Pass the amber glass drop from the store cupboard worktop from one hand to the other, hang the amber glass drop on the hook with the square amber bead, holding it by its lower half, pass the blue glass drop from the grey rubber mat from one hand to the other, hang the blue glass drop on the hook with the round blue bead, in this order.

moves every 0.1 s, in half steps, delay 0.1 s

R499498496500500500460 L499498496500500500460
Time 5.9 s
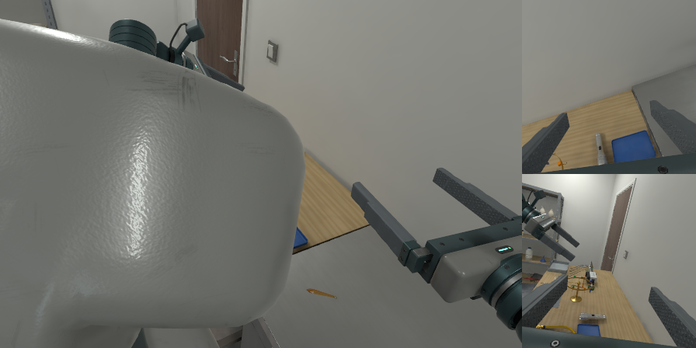C535 R556562339474507596596492527128e595638258 L502570409575550544540519410128e398597401

R499498496500500500460 L501502501500500500460
R499498496500500500460 L505512509500502503460
R499498496500500500460 L518528514497506506460
R500498497500500500460 L529548514495508510463
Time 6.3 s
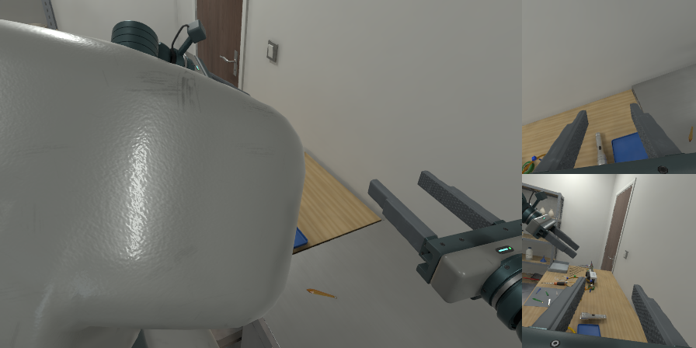C535 R556562339473507596596492527059e595638257 L503571410574551544540519410053e398598401

R500498497500500500482 L545570505494512514500
L558590493494514517500
L569602475493518520500
L574606462493518520500
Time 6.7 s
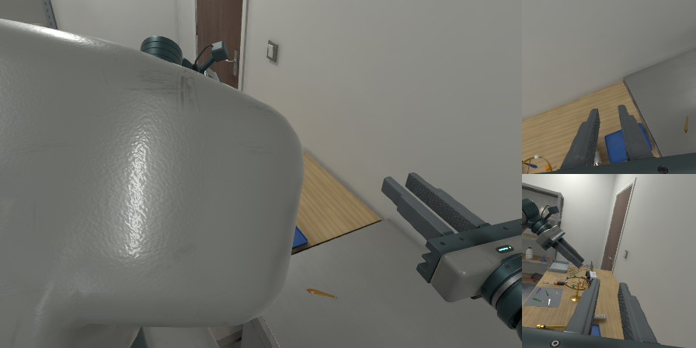C535 R556562339474507596596492527029e595637257 L511584411573558536532518407030e398598401

L574608451492518521500
L573608447492518521500
L572608442492518521500
L571608441491520519500
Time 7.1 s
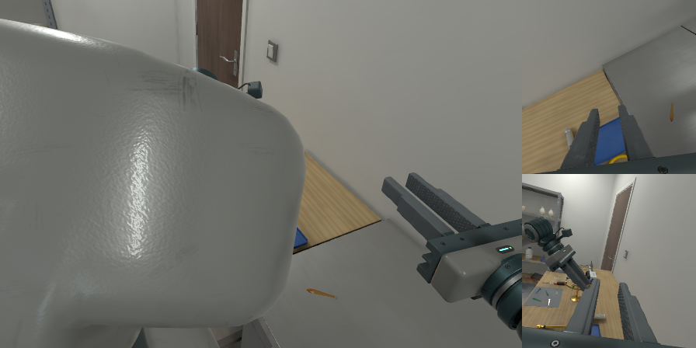C535 R556562339474507596596492527029e595637257 L522601405569568527521517404030e402591405

L570608437491520519500
L565608435491520519500
L563608432492518521500
L560608432492518521500e624404538
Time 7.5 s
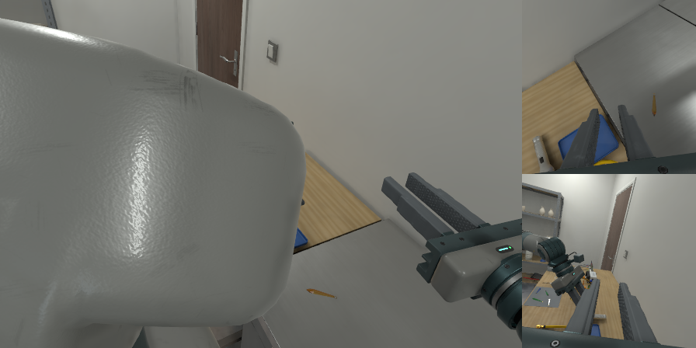C535 R556562339474507596596492527029e595637258 L536622394561578514506513401030e413578411

L558608431492518521500e641400534
L557606432491520519500e653398523
L553606433489520521500e669408511
L550604436491518519500e677422501
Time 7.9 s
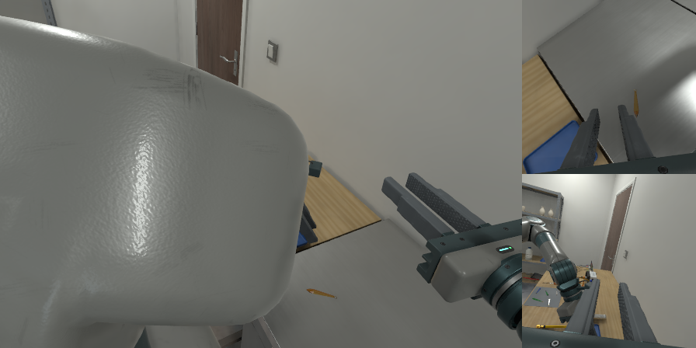C535 R556562339474507596596492527029e595637258 L547641383552585504494508400030e436561418

L545598440491516519500e676440491
L538586447494516517500e661458483
L529566457495512513500e624478485
L517544468497508508500e580494490
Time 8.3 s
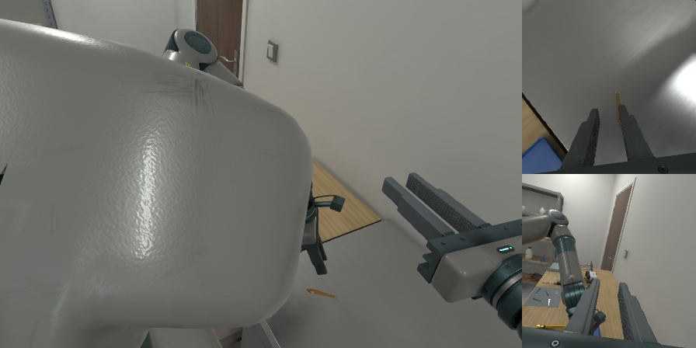C535 R556562339474507596596492527029e595637258 L554656375543590496485502401030e465549417

L508524479497504506500
L503510489
hold
hold
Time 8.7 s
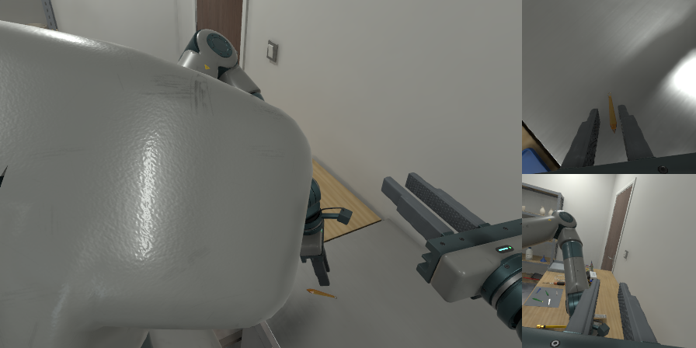C535 R556562339473507596596492527029e595637258 L556663371539592493482500402030e476549416

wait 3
R497498494 L497496497
R496496493
L497496494
hold
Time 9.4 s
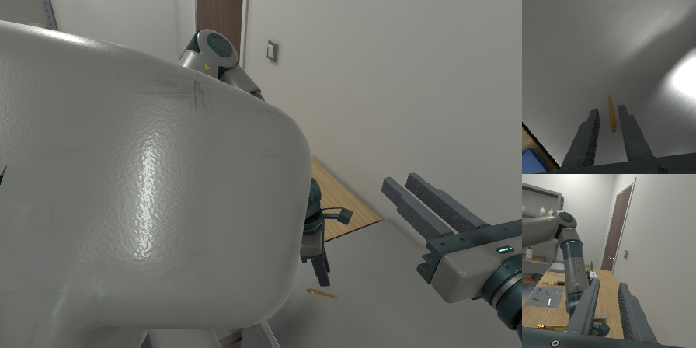C535 R556562339474507596596492527029e595637258 L556663371539592492481500402030e476549416

L499498496
hold
hold
L502510496
L504526496501502499500
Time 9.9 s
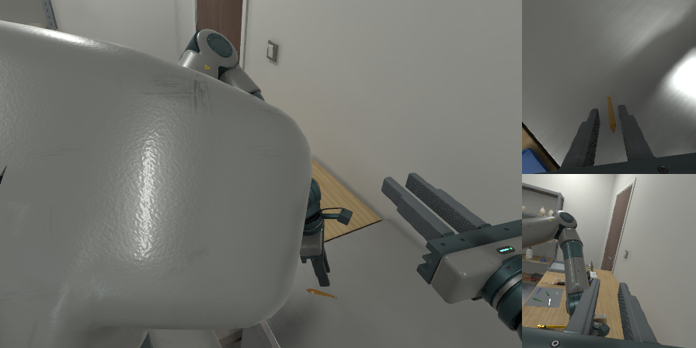C535 R556562339474507596596492527029e595637258 L556663370539592492481500402030e476549416

L510550493e534536504
L514564495501502499489e552536498
L516566494e566524492
L513556494e567508485
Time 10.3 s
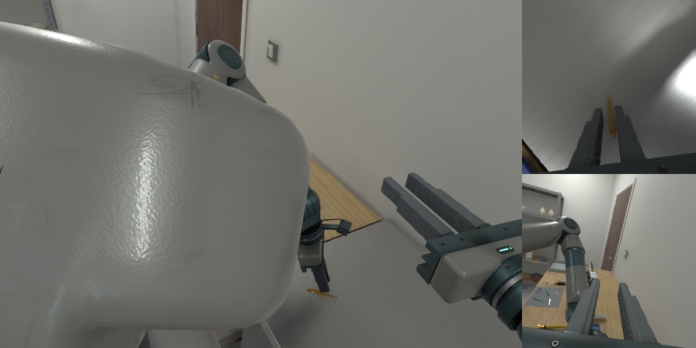C535 R556562339474507596596492527029e595637258 L558671370539592493480500402019e480554416

L506538495e553498484
L502522496e539494486
Le522494491
hold
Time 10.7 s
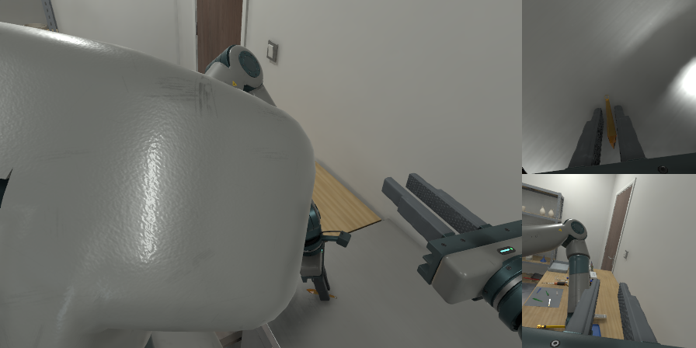C535 R556562338474507596596492527029e595637258 L559678370539592493480500402019e490554414

hold
hold
L500500497500500500497
hold
hold
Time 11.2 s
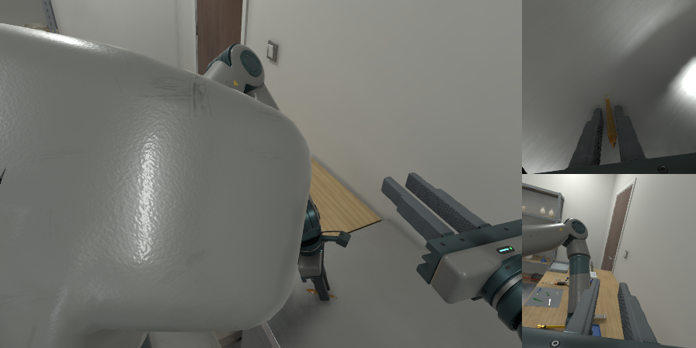C535 R556562339473507596596492527029e595637258 L559678370539592492480500402019e490554413

L500500497500500500497
hold
L500500497500500500497
hold
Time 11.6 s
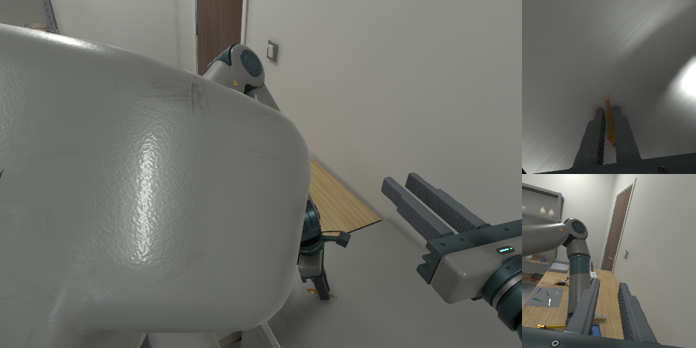C535 R556562339473507596596492527029e595637258 L559678369539592492480500402011e491553413

L499500499500500500497
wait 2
R500498497
R504500499500496500500 L499496499
R510504502500492503500 L499488499
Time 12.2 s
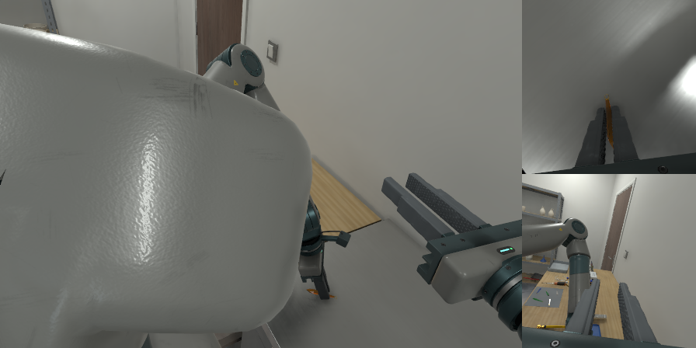C535 R556562339474507596596492527029e595637258 L559678369539592492480500402010e491553413

R521508508498486504500 L497472500
R531512510497478508500 L496454498
R542516513495470510500 L494432497500500497500
R552520518495464513500 L497412494499500496500
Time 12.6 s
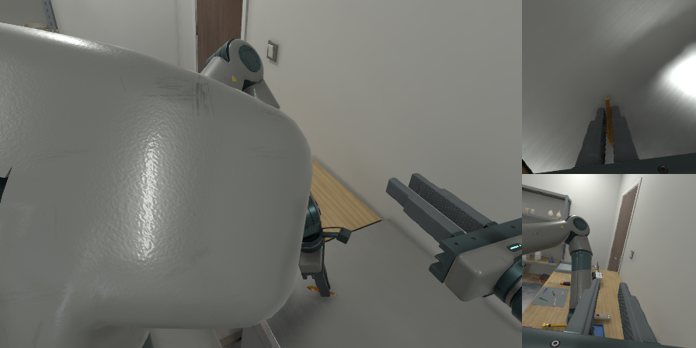C535 R559564340466508594594495534029e595638256 L559675370539592492480500402010e489550413

R556522520495462513500 L506394495495498488500e453420484
R557522521494462514500 L515380492491498481500e436424486
R559522520494462514500 L525372488486498472500e414446495
R556522520494460514500 L532368485483498467500e402468502
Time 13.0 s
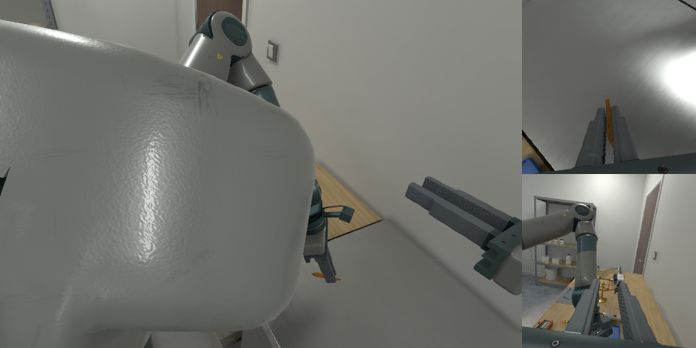C535 R568568344446508584584503554029e596639253 L560658369545589490481499402010e480538411

R557520518495460513500 L539366483480496464500e403490507
R559520520495462513500 L542366484481496461500e408504508
R560520518492462512500 L542364484481496461500e415518510
R561520517492462512500 L542364484481498461500e420528513
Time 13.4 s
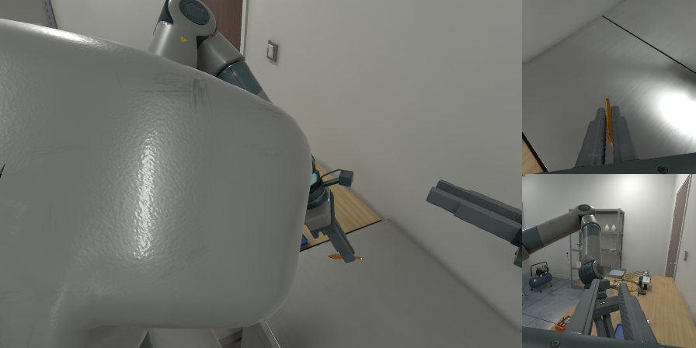C535 R578572348427505568568512573029e598633257 L566635367562576482482492402010e463534411

R559518517494462511500 L540366482481498461500e431538514
R557520515494464511500 L538372485481496461500e443546514
R549518515494468511500 L533382486482496465500e454548515
R542514513494472508500 L529392487485498468500
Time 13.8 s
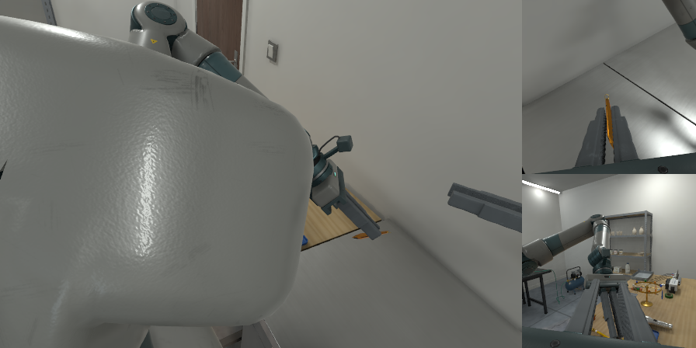C535 R589575352413501549548519586029e600620265 L573613365578558476481485403010e450539413

R536512510495476507500e512382543 L526402490484498471500
R525508507496482504500e507394534 L522416491488498475500
R511506503497488503500 L517432492490498480500
R497502503497490503500 L513444491492498483500
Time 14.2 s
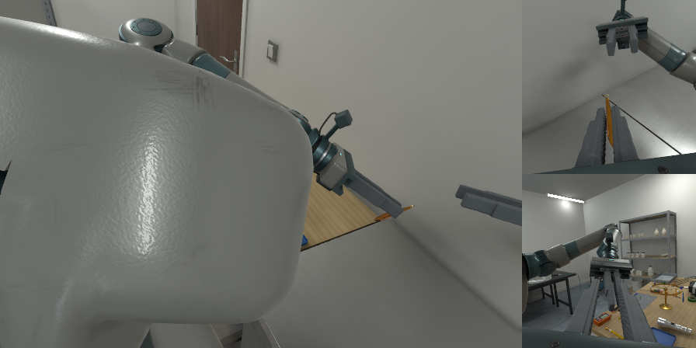C535 R596578354406497534532524592029e602602272 L578596364587541473480480404010e444546415

R484504504497488503500e492434527 L512448492494500484500
R483504505497490503500e495428524 L510450493492500485500
R493502504e496428517 L512448495492500485500
R487498504e503468506 L515436492491498481500
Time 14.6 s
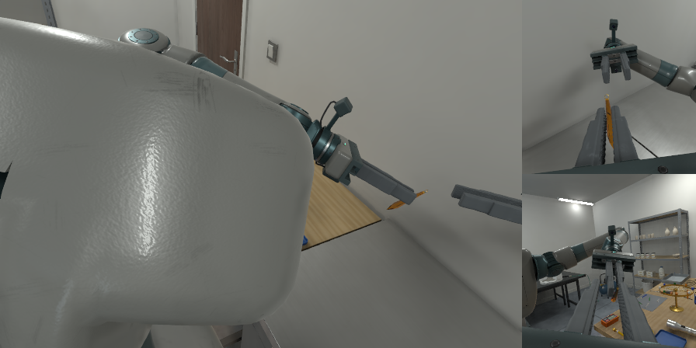C535 R595579356404495527525526593029e601593276 L581587363591532472479478405010e443551417

R473498506500500500500e506506495 L519424491488498478500
R460496507 L519428491490498480500
R463498504 L513446494494498484500
R476496500 L506468495496498490500
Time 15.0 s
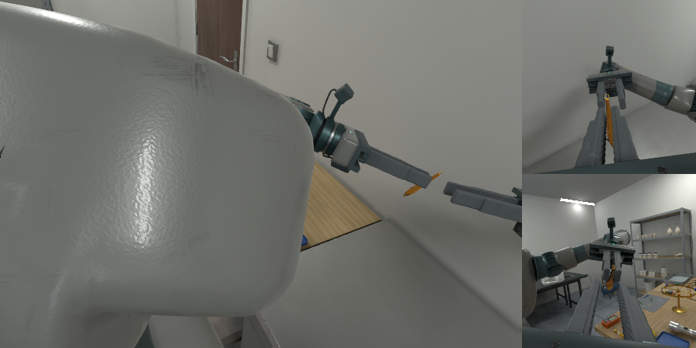C535 R592579358404495526524526594029e602591275 L584575362594520471477474406010e444556418

hold
hold
hold
hold
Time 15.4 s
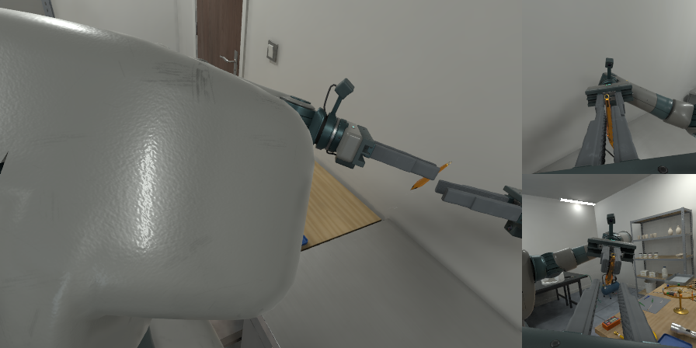C535 R589579359404495526524526594029e603594274 L584572362595516472477474406010e445558418

hold
hold
R495498494
hold
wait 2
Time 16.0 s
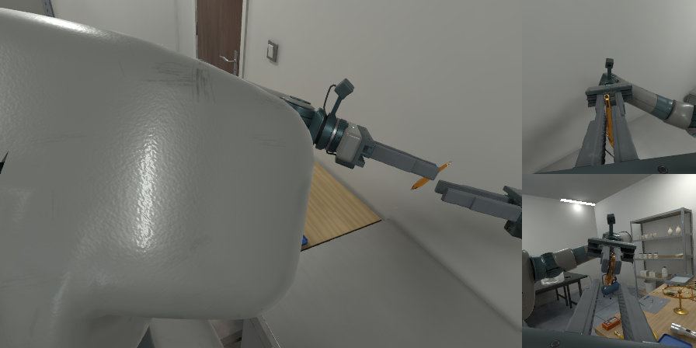C535 R589579359404495526524526594029e603595273 L584572362595516472477474406010e445558419

R489496497
R480496499500498500500
R466496501500498497500
R456498505 L499498496
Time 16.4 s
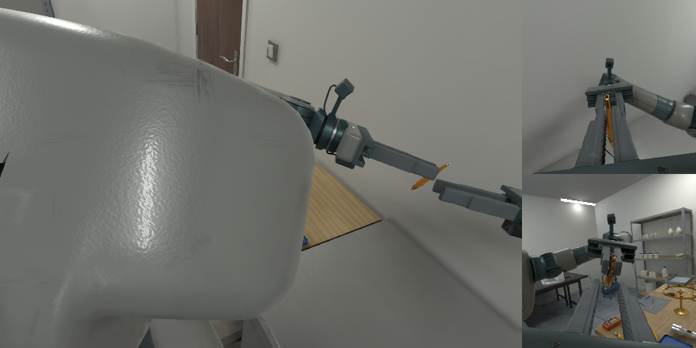C535 R587579359403495526523526594029e603596273 L585572362595516472477474406010e445558419

R452498506500498497500
R457498506499498499497
R467496503500500500496
R479498500500500500497
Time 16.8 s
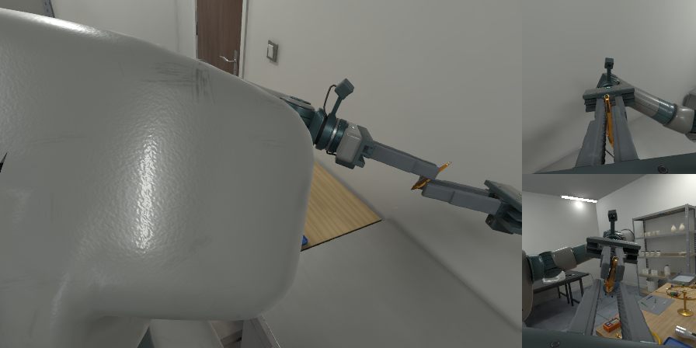C535 R580579361403497524523526594025e603599272 L585572362595516472477474406010e445558419

R489498497
hold
hold
R497498497500500500497
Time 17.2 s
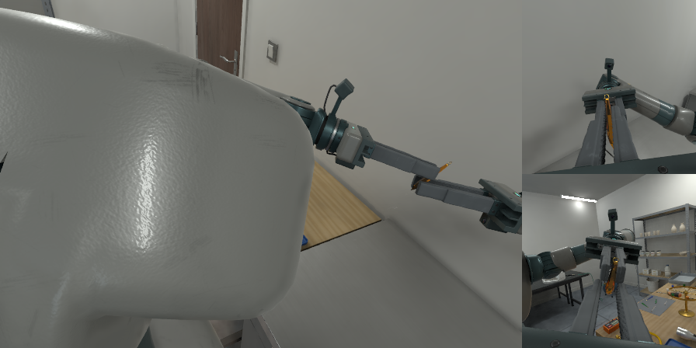C535 R578579361403497524523526594023e603601272 L585572362595516472477474406010e445558419

R497498497500500500496
R499498496500500500497
hold
R497496494500500500497
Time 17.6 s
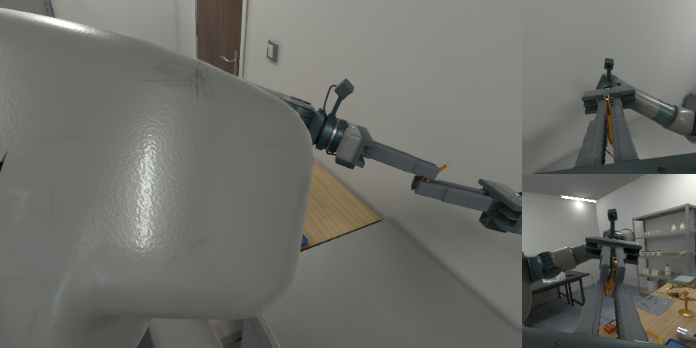C535 R578579361403497524523526594017e602601272 L585572362595516472477474406010e445558419

hold
R497498494500500500497
R499498496
hold
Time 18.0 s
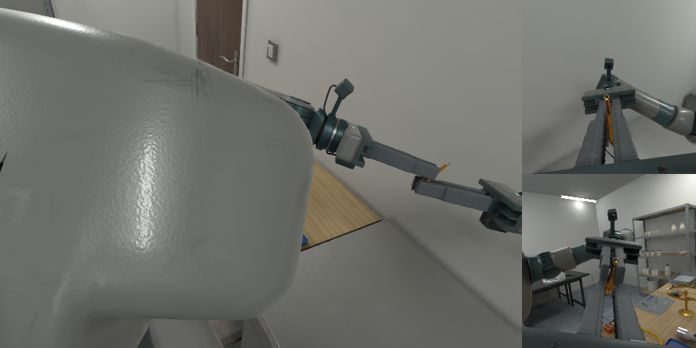C535 R578579361403497525523527594013e603601272 L584572362595516472477474406010e445558419

L500498497
hold
hold
L499498496500500500520
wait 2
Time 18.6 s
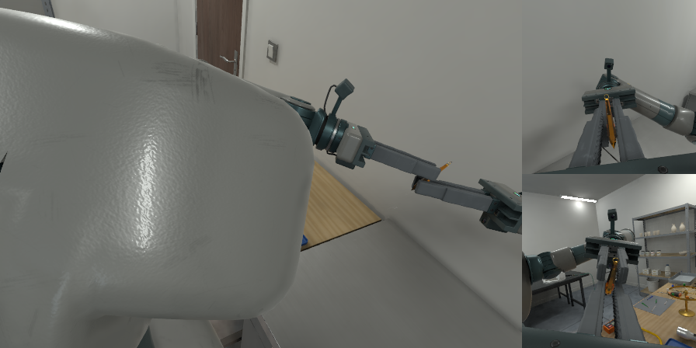C535 R578579361403497524523527594013e603601272 L585572362595516472477474406030e445558419

hold
L493496498
L484496501
L470492506
L453490511
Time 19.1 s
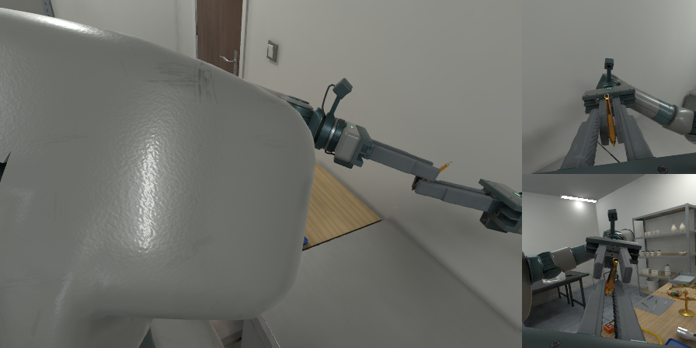C535 R578579361403497524523527594013e603601272 L583572362595516472477473406030e444558418

L446488512
L451490509
L469492504
R499498496
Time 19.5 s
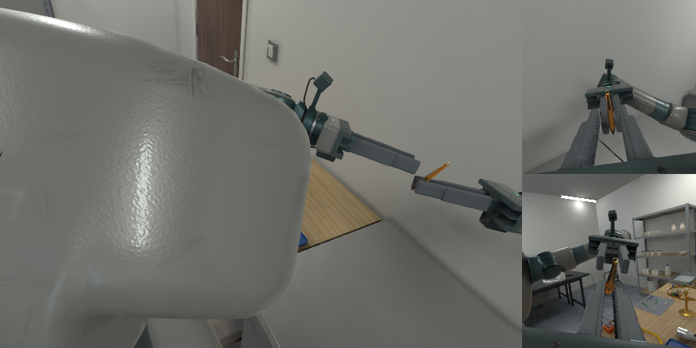C535 R578578361403497524523527594013e603601272 L575570365595515472477474406030e434559417

hold
hold
L499498496
hold
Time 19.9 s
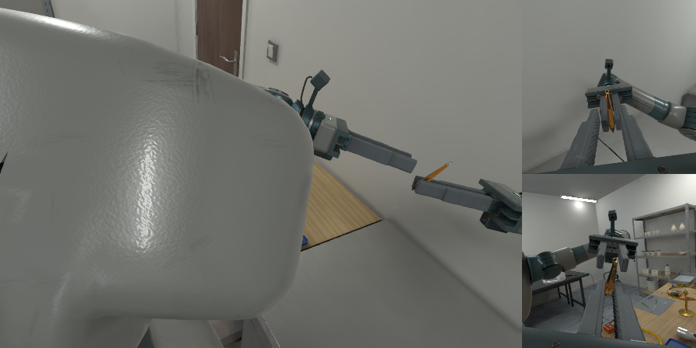C535 R578579361403497524523527594013e603601272 L574570365595516472477473407030e432559416

hold
hold
B499502501
B497507503
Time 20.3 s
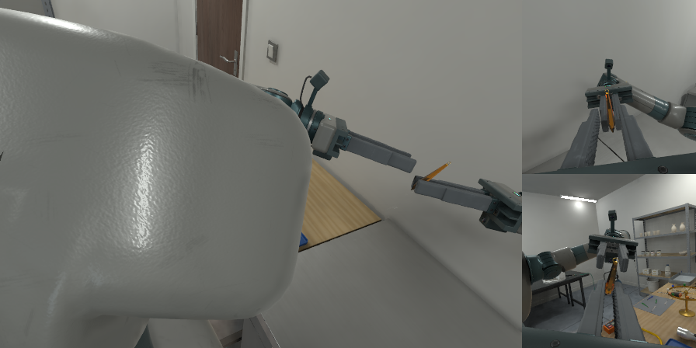C535 R578578361403497524523527594013e603601272 L574570365595516472477473406030e432559416

B495515506
B491523510
B488531513
B485538516
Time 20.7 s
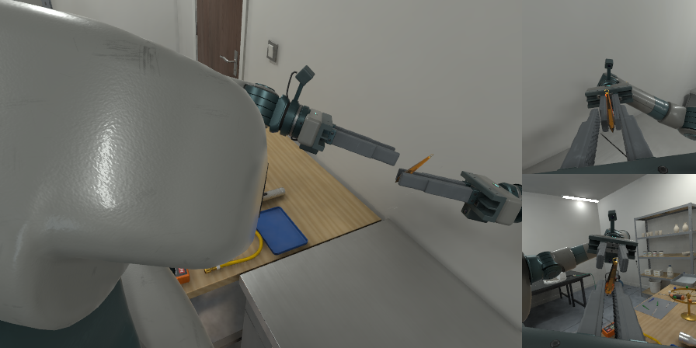C535 R570579368403497522521527594013e597601278 L566570371595516474479474406030e424559419

B483544519
B480549522
B478554524
B477558526
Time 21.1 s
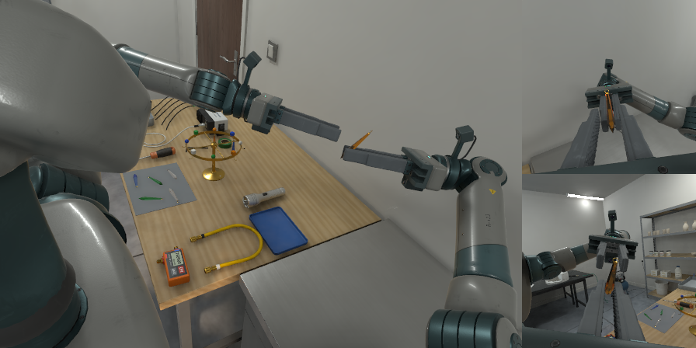C535 R550579384402497517516527595013e580601297 L546570387596516479483473405030e399559428

B476561527
B474563528
B474564528
B474564528
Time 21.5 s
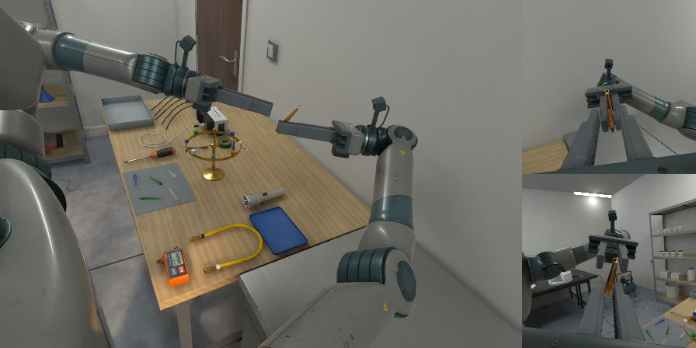C535 R517579407400497509508527596013e555601323 L512570410598516487491473404030e364559439

B475563528
B475561527
B477559526
B478555524
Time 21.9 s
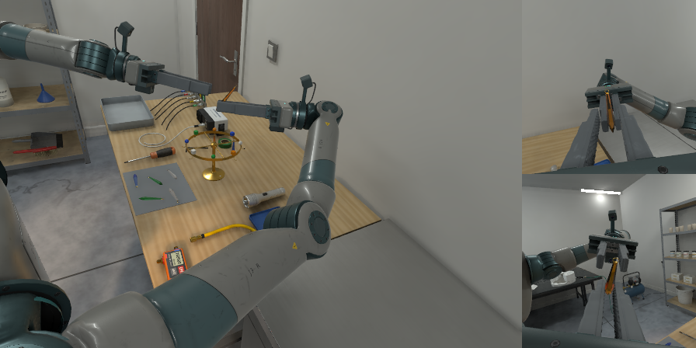C535 R476579430400497500499527596013e526601347 L472570433599516496500473404030e326558447

B480550522
B482544520
B485537517
B488530513
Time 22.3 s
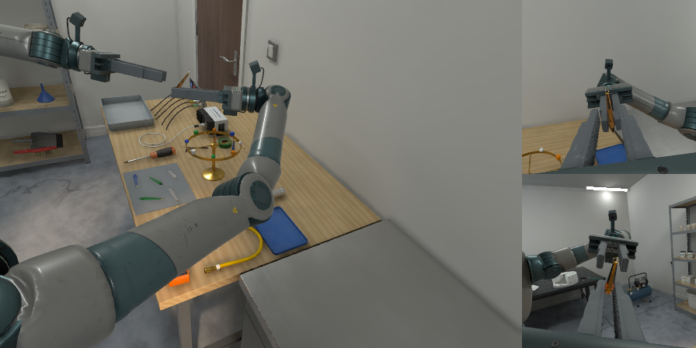C535 R447578444400497494493527596013e501601365 L442570446599515502506473404030e295558451

B491523510
B494516507
B497508504
hold
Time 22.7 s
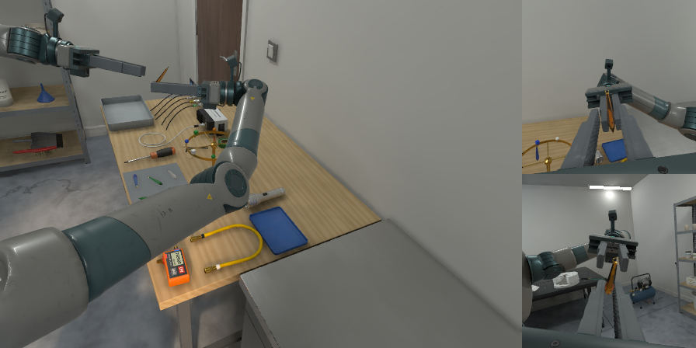C535 R435579449400497491491527596013e488601373 L430570451599516504508473404030e280558453

hold
hold
hold
hold
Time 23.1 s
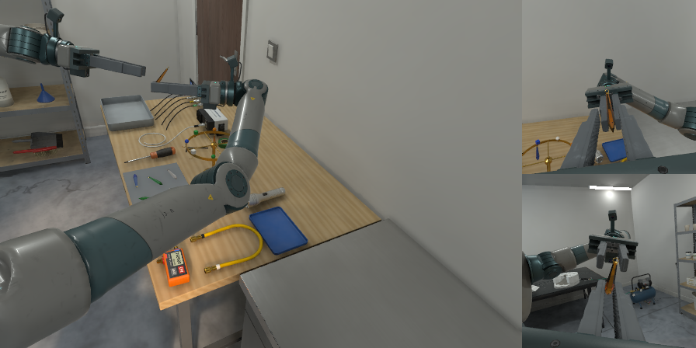C535 R436579449400497491491527596013e488601373 L431570451599516505509474404030e279558453

R504506499500502497500 L492506500500500503500
R517516501500506494500 L489516502500498508500
R534532507500514492500 L477532510499496514500
R548550514501520486500 L464548517498494521500
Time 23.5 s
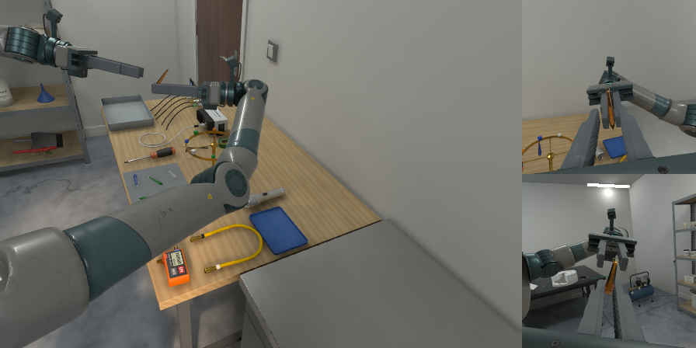C535 R436580450400499493493527596013e488601373 L429572452598518505510473404030e278558452

R563568521501526480500 L449566525497492530500
R572582526501532475500 L438580530497490535500
R582590531500536473500 L432586532495488539500
R586594530500536473500 L429590532495488539500
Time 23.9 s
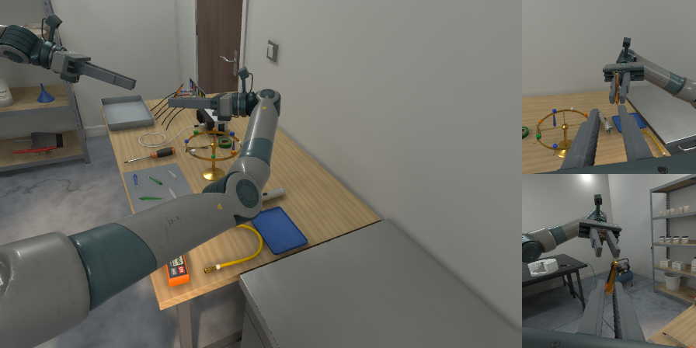C535 R447592454401511509511526596013e494603368 L420584457593534509519474405030e273555447

R588594531501536472500 L429590532495488539500
R588594531501536472500 L428590533495490539500
R589592532500536470500 L428588533497490541500
R591592531500536470500 L426586532495488542500
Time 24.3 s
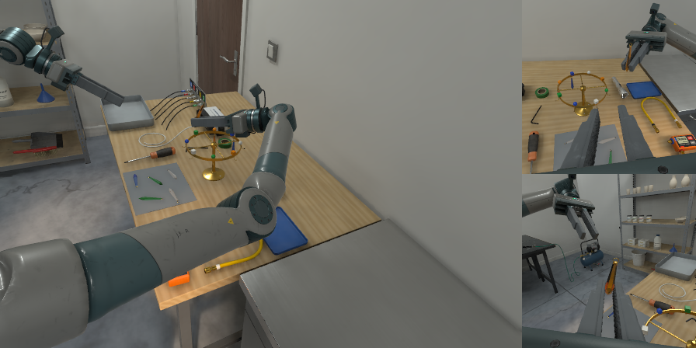C535 R460607459407524527532523592013e502606360 L409597462584552513530476407030e268559444

R592592530498536472500 L426586532495488542500
R592592530501536472500 L425586533495488539500e504498502
R594592528501536472500 L425588533495488539500e507494505
R591592528501536472500 L423584532495488539500
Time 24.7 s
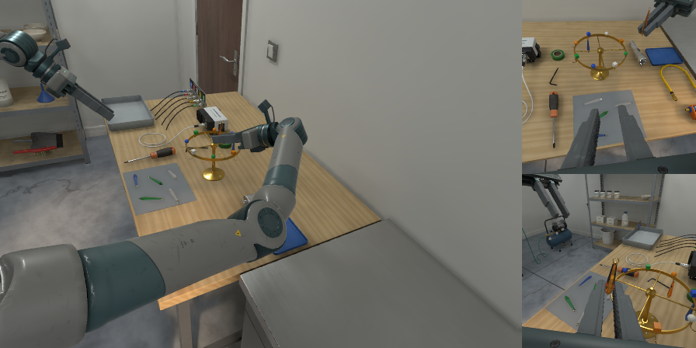C535 R476623466420539545554516583013e507609354 L397613468568571516540482410030e266561443

R588592528500536473500 L429576529497490538500
R582592525501534475500 L438564524497492532500
R570584523500528479500 L454548518497494524500
R552574518501522483500 L468532510499494517500
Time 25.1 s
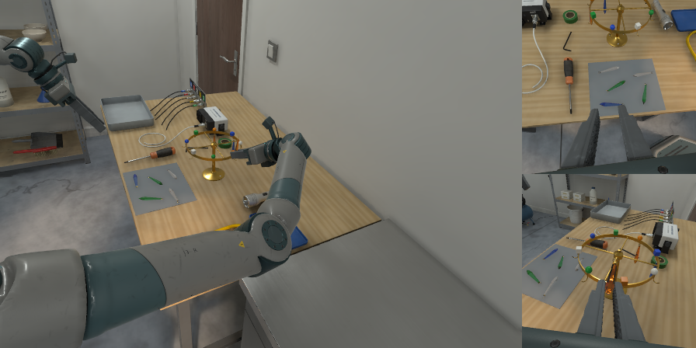C535 R493642472440551562573504568013e509612348 L383628474549585518549490414030e268559444

R531556513501514489500 L483516505
R514540506
hold
R501506499
